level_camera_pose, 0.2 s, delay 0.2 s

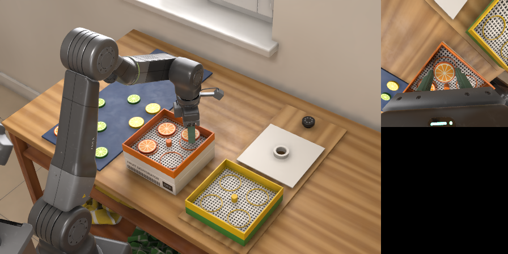R -54 1231 1300, -1 100 1, 13 1 -99, 54. Base. Camera 1352, -3 68 73, 100 4 0
R487808575499600501513501401054 B500500500

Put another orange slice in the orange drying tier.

R487814575500600500512500401052
